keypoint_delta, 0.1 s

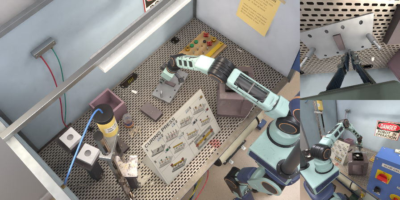R -84 1683 1125, -34 92 20, -50 0 -87, 8. Base. Camera 1746, -8 86 51, 100 9 0

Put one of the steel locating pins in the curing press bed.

R500510500495501493504501507 B500500500
